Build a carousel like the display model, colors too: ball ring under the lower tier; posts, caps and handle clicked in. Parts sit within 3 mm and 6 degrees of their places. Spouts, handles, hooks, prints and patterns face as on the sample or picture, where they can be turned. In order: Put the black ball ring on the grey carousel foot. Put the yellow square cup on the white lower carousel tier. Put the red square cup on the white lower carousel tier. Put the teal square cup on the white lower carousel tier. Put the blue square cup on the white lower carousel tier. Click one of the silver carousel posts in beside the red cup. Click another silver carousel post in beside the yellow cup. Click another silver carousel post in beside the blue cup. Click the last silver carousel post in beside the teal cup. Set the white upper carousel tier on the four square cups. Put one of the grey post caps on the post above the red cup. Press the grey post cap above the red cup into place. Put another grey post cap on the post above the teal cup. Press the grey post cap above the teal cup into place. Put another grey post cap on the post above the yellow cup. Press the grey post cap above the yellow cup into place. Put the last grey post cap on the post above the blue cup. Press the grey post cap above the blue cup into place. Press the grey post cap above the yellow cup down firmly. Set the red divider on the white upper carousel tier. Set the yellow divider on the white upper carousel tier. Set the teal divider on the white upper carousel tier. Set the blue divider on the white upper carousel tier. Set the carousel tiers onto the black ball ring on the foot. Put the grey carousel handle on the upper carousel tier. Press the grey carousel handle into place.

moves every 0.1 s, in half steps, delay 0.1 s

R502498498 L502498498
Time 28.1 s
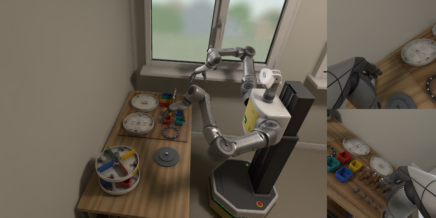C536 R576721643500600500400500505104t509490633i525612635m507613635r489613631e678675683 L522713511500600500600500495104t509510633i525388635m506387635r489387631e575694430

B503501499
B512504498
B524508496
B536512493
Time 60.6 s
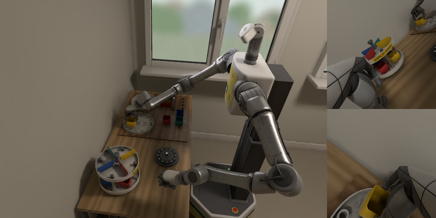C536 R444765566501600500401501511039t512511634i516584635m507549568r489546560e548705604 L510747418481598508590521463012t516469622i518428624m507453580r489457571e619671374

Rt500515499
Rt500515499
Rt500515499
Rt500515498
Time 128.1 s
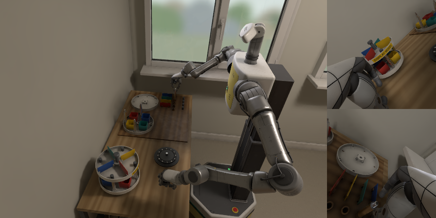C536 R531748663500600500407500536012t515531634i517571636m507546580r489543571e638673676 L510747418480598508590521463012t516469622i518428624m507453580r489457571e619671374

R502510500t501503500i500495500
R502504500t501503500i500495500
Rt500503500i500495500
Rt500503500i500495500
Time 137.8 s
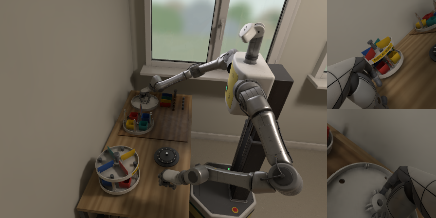C536 R463777650500600500401500511026t513520634i516576636m507547580r489544571e573698649 L510747418480598508590521463012t516469622i518428624m507453580r489457571e619671374

Rt500501500i500499500
Rt501512498i502489497m500500499r500500498
Rt502523496i503479494m500500496r500500497
R502494500t502529493i504472490r500500497
R502470500t502528493m500500497r500500497
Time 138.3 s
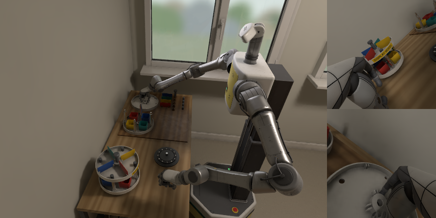C536 R463777650500600500401500511023t514521634i517573635m507547577r489544569e573698649 L510747418480598508590521463012t516469622i518428624m507453580r489457571e619671374

R502442498t502529492i504472490m500500497r500500497
R500424486t502529492m500500497r500500497
R501420470t502529492m500500497r500501497e501470524
R499416460t502529492m500500497r500501497e494468521
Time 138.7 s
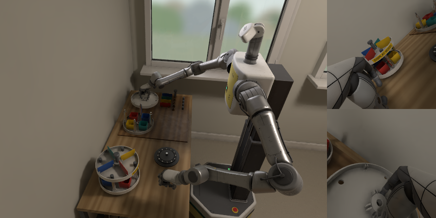C536 R463763646499600500401499511022t514522634i516573635m507547573r489544565e575693654 L511747418480598508590521463012t516469622i518428624m507453580r489457571e619671374

R497410456t502529492m500500497r500501497e492468517
R497406454t502529492m500500497r500501497e487468514
R496410452t502529492m500500497e483470508
R497434436500500498500t502529492m500501498r500501498e475486493
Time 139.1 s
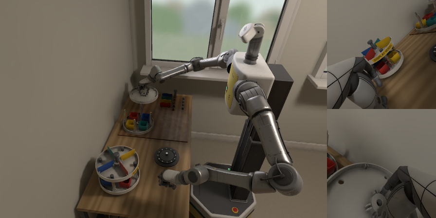C536 R462745637499600500401499511022t514522634i516573635m507547569r489545561e574687658 L510747418481598508590521463012t516469622i518428624m507453580r489457571e619671374

R495462420t502529492m500501498r500501499e469502477
R493484406t502529492e466516466
R490490400500502500500t502529492e463520458
R494494400t502529492e462522454
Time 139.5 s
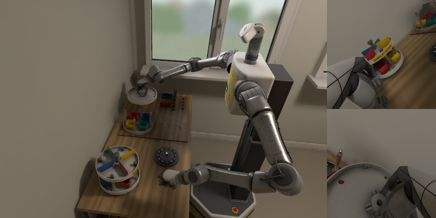C536 R460740618500600500401500512023t514522634i516573635m507548568r489546560e567690652 L510747418481598507590521463012t516469622i518428624m507453580r489457571e619671374

R494492400t502529492e462520452
R494494400t502529492e460518448
R492494400t502529492e460516446
R493494402t502529492e459514442
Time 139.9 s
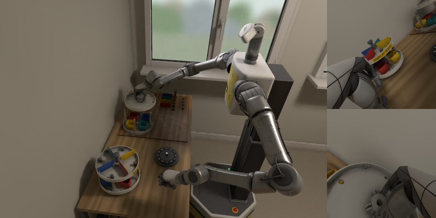C536 R458739596500600500401500513023t514522634i516573635m507548568r489546560e559694641 L510747418480598508590521463012t516469622i518428624m507453580r489457571e619671374

R495494404t502529492e461514440
R496496418t502529492e467510445
R497500436t502529492e475508455
R498506466t502529492e487506473
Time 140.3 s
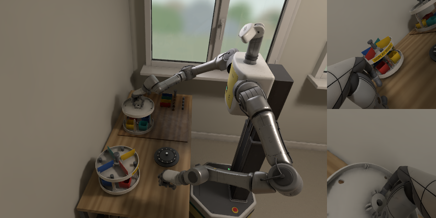C536 R457739578500600500401500513023t514522634i516573635m507548567r489546560e552696630 L510747418481598508590521463012t516469622i518428624m507453580r489457571e619671374

R501512490t502529492
Rt502529492
R504500504t502529492
Rt502529492
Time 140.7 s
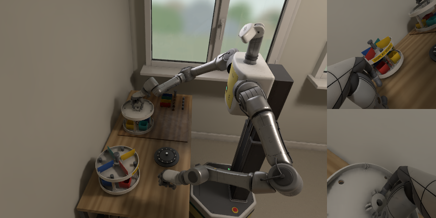C536 R457741577500600500401500512023t514522634i516573635m507548567r489546560e552697629 L510747418480598508590521463012t516469622i518428624m507453580r489457571e619671374

Rt502529492
R502498502t502529492
R500502504496502500500t502529492
R498508504494502501500t502529492
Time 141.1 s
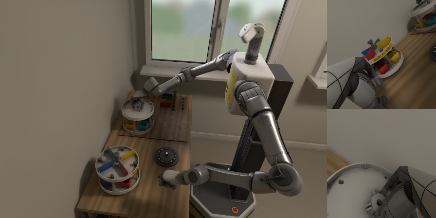C536 R456742577500600499401500513023t514522634i516573635m507548567r489546560e552697629 L510747418481598508590521463012t516469622i518428624m507453580r489457571e619671374

R500516504t501529492
R502520502t501529492
R502520502t501529492
R502516502t501529492
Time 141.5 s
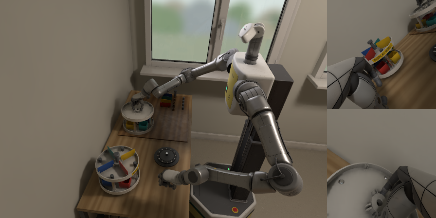C536 R456746577500600498401500513023t514522634i516573635m507548567r489546560e554699628 L510747418480598508590521463012t516469622i518428624m507453580r489457571e619671374

R502510502t501529492
Rt501529492
Rt501529492
Rt501529492
Rt501522495i503479494
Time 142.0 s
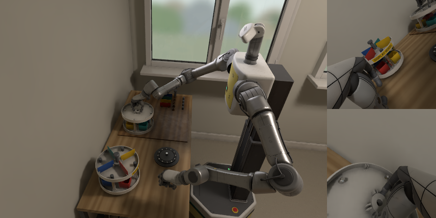C536 R456748577500600498401500513024t514521634i516574636m507548567r489546560e554700628 L510747418480598508590521463012t516469622i518428624m507453580r489457571e619671374

Rt500508499i501493499
Rt500499500i500501500
hold
R502498502t500499500
Ri500500499
Rt500498500i500502500
Rt499495500i500509500m500499504r500499503
Rm500499506r500498506
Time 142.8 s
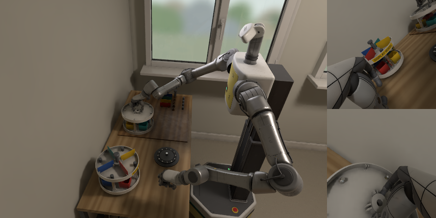C536 R456748577500600498401500513029t513517634i516578635m507548568r489546561e554700628 L510747418480598508590521463012t516469622i518428624m507453580r489457571e619671374

Rt500498500m500500506r500497507
R502494502t501504500i500497500m500500509r500498508
R502482502t501507500
R504466504i500495500
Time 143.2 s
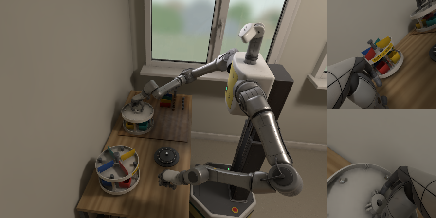C536 R456746577500600498401500513029t513518634i516580635m507547579r489543570e554700628 L510747418480598508590521463012t516469622i518428624m507453580r489457571e619671374

R509450505t501504500i500496500
R519442512t500503500e497476525
R550460528t500503500e523488546
R578484547i500497500e554502564
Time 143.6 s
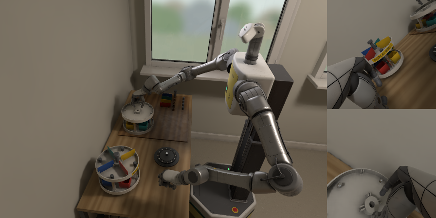C536 R461736580499600498401500513023t514523634i516577635m507547580r489543571e555696634 L510747418481598508590521463012t516469622i518428624m507453580r489457571e619671374

R595498557t501511498i502488498m500500498r500501498
R597500559t500501500i500499500m500500501r500501500
R595502557502498498500i500503500r500500501
R593502556t499496501
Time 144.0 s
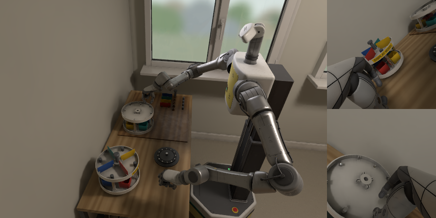C536 R481736591499600498401499513017t515527634i517573635m507547580r489544571e572698649 L511747418480598508590521463012t516469622i518428624m507453580r489457571e619671374

R593508556e582490561
R593516554e587488556
R591528554e590490550
R589538552e594490543
